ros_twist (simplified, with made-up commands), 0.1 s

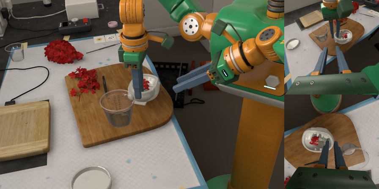R 220 -276 60, -1 0 -100, 94 34 -1, 14. L 213 -155 120, 18 -80 -58, -97 -22 0, 26. Camera 772 130 551, -66 -47 -59, -55 84 -6

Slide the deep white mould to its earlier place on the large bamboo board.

right_twist: {linear: {x: 0.004, y: -0.003, z: 0.039}, angular: {x: 0.00, y: 0.00, z: 0.00}}
right_gripper: {position: 0.012}
left_twist: {linear: {x: 0.000, y: 0.000, z: 0.000}, angular: {x: 0.00, y: 0.00, z: 0.00}}
left_gripper: {position: 0.026}
